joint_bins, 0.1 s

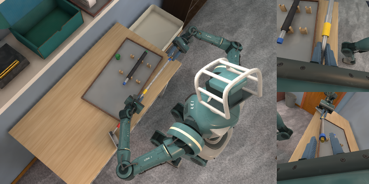R joints 21 65 -18 108 -44 71 -116, 395 -205 200, 0 96 -29, 71 20 68, 35. L joints 59 64 -77 118 -67 38 -61, 397 99 99, 10 -82 -56, -99 -3 -13, 10. Torso joints 296. Base. Camera 149 535 1420, 20 -32 -93, -78 -62 5

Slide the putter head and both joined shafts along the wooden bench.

129 126 125 130 125 125 130 64 128 128 128 128 128 128 128 0 128 128 128 128
